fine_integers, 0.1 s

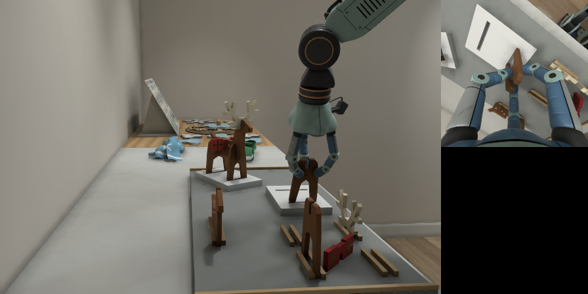R 390 -248 117, -2 -25 -97, -8 97 -25, 20, tips 0 -12 146, 20 10 147, -19 9 146. Camera 612 585 322, -5 -98 -19, -100 5 0
38974,-24785,11698,1276,-30853,3874,2039,0,-1227,14589,1950,971,14654,-1861,865,14619

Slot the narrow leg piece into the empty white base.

39100,-25383,11675,982,-30897,2657,1705,0,-1009,14484,1886,838,14593,-1790,699,14562
